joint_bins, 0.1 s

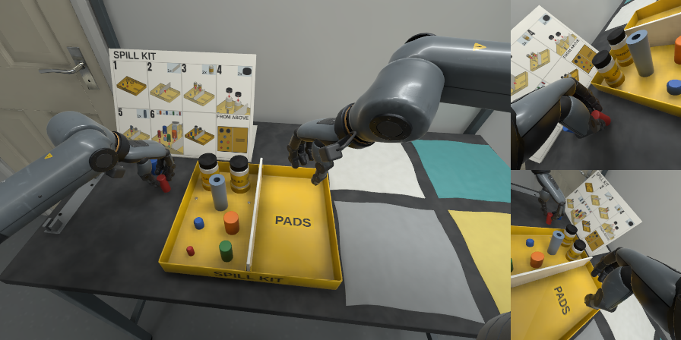R joints 94 106 -84 134 -93 53 -143, 438 -184 176, 0 0 -100, 96 29 0, 37, tips 17 20 124, 26 74 125, 6 73 124, -15 73 121. L joints 41 58 -41 111 70 -61 3, 588 135 58, 0 0 -100, -65 76 0, 15, tips 17 -30 124, 25 -61 125, 6 -62 125, -13 -55 121. Torso joints 612. Base. Head -11 46. Camera 130 -16 519, 68 -14 -72, -20 -98 0

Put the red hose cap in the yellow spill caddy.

128 128 128 128 128 128 128 97 128 128 128 128 128 128 128 128 128 128 128 128 131 130 131 130 132 123 129 0 128 129 128 128 127 128 128 128 128 128 128 128 128 128 128 128 128 128
